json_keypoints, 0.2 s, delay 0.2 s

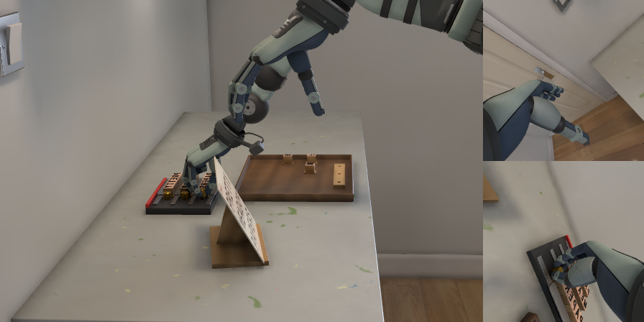R 600 -399 36, 5 -19 -98, 100 8 3, 7, tips 12 29 104, 20 46 105, 5 50 105, -8 37 47. L 520 213 329, 0 0 -100, -100 0 0, 81, tips 13 10 103, 18 -89 104, 3 -89 105, -11 -90 102. Base. Camera 642 1163 540, -8 -96 -28, -100 9 -4
{"right": {"points": [593.6, -376.3, 153.2, 586.5, -400.3, 35.0, 612.9, -398.1, 36.0], "thumb": [12.1, 29.2, 104.5], "index": [20.4, 46.3, 105.2], "middle": [5.3, 50.3, 104.7], "ring": [-8.2, 36.5, 46.7]}, "left": {"points": [520.1, 213.5, 448.7, 469.6, 213.5, 328.7, 570.2, 213.5, 328.6], "thumb": [12.6, 10.3, 103.3], "index": [17.7, -89.0, 104.3], "middle": [3.4, -89.5, 105.3], "ring": [-10.6, -90.1, 102.1]}, "base": [0.0, 0.0, 0.000]}

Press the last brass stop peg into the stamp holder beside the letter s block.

{"right": {"points": [593.6, -377.7, 149.6, 589.0, -401.2, 31.6, 609.0, -399.5, 32.2], "thumb": [14.1, 44.3, 99.0], "index": [18.5, 40.1, 102.9], "middle": [4.7, 42.5, 101.4], "ring": [-8.2, 36.6, 46.7]}, "left": {"points": [520.7, 213.2, 448.6, 470.1, 213.2, 328.7, 570.7, 213.2, 328.5]}, "base": [0.0, 0.1, 0.000]}
